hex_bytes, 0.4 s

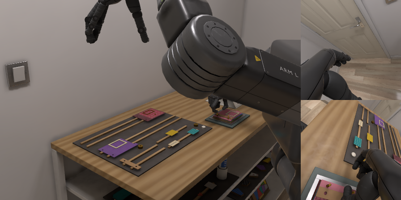R 338 585 1404, 6 100 -6, -76 0 -65, 25, tips 17 19 107, 17 74 108, 6 44 74, -10 40 66, -21 39 59. L -70 115 715, 0 100 0, 100 0 -9, 96, tips 15 12 123, 21 -106 124, 4 -106 125, -13 -107 122, -28 -104 102. Base. Camera 646, 0 35 94, 100 0 0

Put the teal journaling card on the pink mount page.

8169B57847BC7BEB9FBDE8008008008008008008008008008008008008008008007FD8047FF800800800000800800800800800800800800800800800800800800800800800800
